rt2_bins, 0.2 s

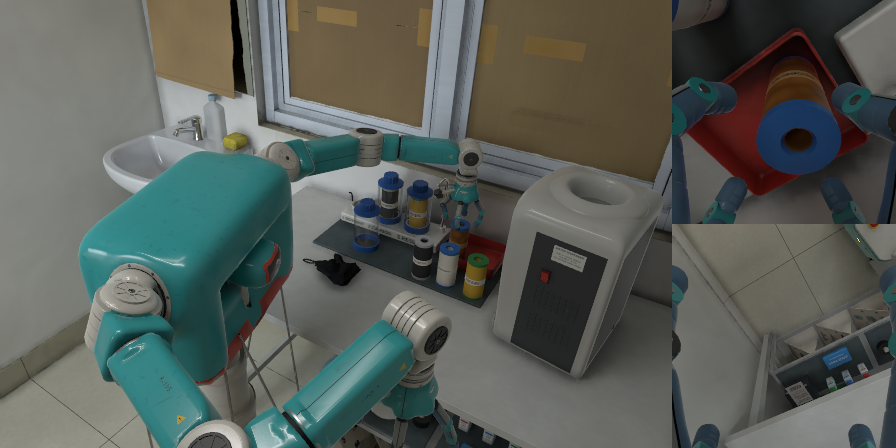R 478 -233 321, 0 0 -100, 0 100 0, 126, tips 0 -73 123, 72 0 123, 0 72 123, -72 0 123. L 457 651 160, 1 -1 -100, -100 9 -1, 73, tips 0 44 123, 43 0 123, 0 -43 123, -43 0 123. Base. Camera 549 -751 1020, -27 79 -54, 95 33 0

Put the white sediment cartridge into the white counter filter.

0 128 128 128 128 128 128 0 128 128 128 128 128 128 128 128 128 128 128 128 125 97 135 128 128 73 98 128 128 128 128 128 128 128 128 128 128 128 128 128 128 128
